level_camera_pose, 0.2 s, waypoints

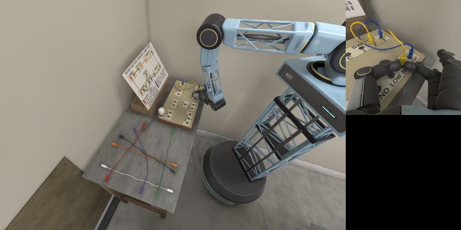R 261 869 932, -29 43 85, 94 -5 34, 5, tips 0 -17 157, 30 94 176, 0 11 161, -30 95 176. Base. Camera 1732, 5 79 61, 100 -6 0
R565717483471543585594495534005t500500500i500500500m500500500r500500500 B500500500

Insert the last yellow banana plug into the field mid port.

R565714484472544585594495534006t500500499m500501500r500499500
